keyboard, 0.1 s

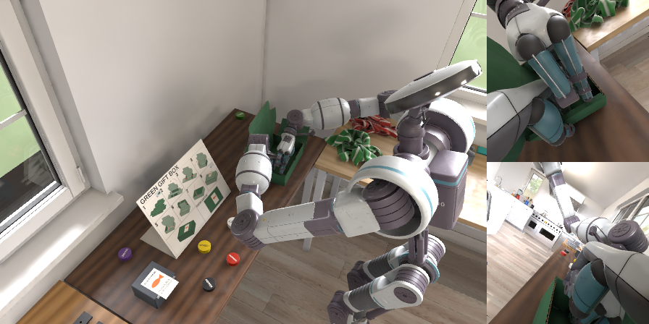R 192 1275 1284, -20 88 -44, -38 -48 -79, 0, tips 30 54 100, 25 64 155, 8 54 93. L 125 1338 1304, -11 97 -23, -43 -25 -87, 5, tips 22 -44 152, 31 -68 152, 7 -70 151. Base. Camera 1361, 1 69 72, 100 -1 0

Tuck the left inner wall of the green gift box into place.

R> f2 index 1 -2 -1 L> x5
